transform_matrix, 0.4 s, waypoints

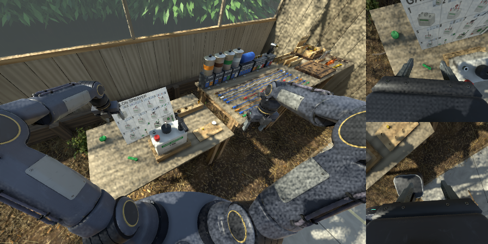R 444 -346 310, 0 0 -100, 0 -100 0, 72. L 517 384 295, 20 4 -98, 22 -98 0, 70. Base. Head 0 49. Camera 63 12 799, 65 -1 -76, 0 -100 1
right matrix: 1.000 0.003 0.002 0.444 0.003 -1.000 -0.001 -0.346 0.002 0.001 -1.000 0.310; gripper: 0.072
left matrix: 0.955 0.222 0.199 0.517 0.217 -0.975 0.044 0.384 0.204 0.002 -0.979 0.295; gripper: 0.070
base: 0.000 0.000 0.000
head: 0.000 0.851

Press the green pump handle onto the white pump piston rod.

right matrix: 1.000 0.003 0.002 0.445 0.003 -1.000 -0.003 -0.345 0.002 0.003 -1.000 0.311
left matrix: 0.899 0.392 0.195 0.544 0.384 -0.920 0.079 0.509 0.210 0.004 -0.978 0.185
